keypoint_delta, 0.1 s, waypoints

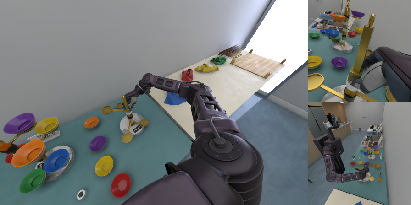R -150 470 358, -18 85 -50, -98 -21 -2, 9, tips 14 25 104, 12 55 105, 6 38 53, -9 36 47, -18 35 43. Base. Head -36 49. Camera 660, 0 76 65, 100 0 0

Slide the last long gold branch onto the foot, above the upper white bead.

R501502502521503498481495498t499484501i501517500m500499505r500498503l500500501 B500500500 E504500
